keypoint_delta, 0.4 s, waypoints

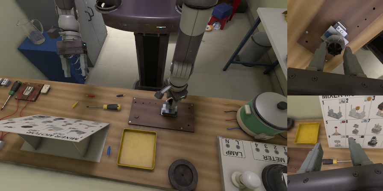R -286 437 358, 4 64 -77, -100 0 -4, 58. L 110 583 308, 0 100 -1, -41 1 91, 40. Base. Camera 738, -3 87 50, 100 4 0

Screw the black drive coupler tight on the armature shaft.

R500500500 L499499499495501498506501504
